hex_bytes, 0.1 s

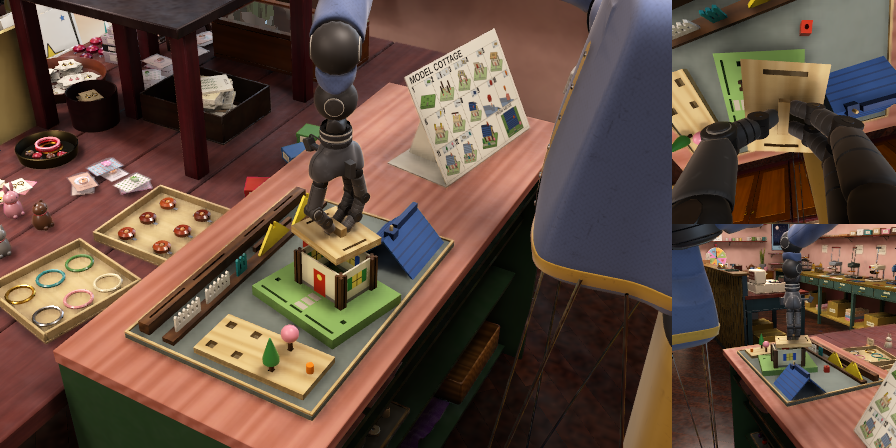R 0 940 1380, 0 100 1, 78 -1 63, 9, tips 0 -17 176, 15 15 178, -15 15 178. Camera 1107, 0 57 82, 100 0 0

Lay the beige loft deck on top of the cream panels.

7C47BE8208057F87AEFFF800800800800800800800800800
